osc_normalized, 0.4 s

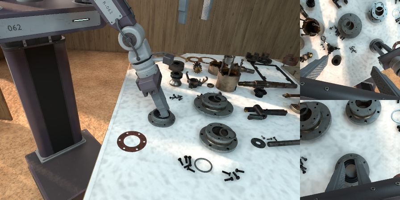R 496 188 39, 32 28 -91, 64 -76 -1, 26. L 442 349 308, 0 0 -100, 0 -100 0, 110. Camera 869 -239 439, -61 58 -54, 67 74 4

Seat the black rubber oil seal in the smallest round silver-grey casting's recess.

[-0.005, -0.002, -0.034, 0.000, 0.000, 0.000, 0.52, -0.007, -0.001, 0.003, 0.000, 0.000, 0.000, -1.00]
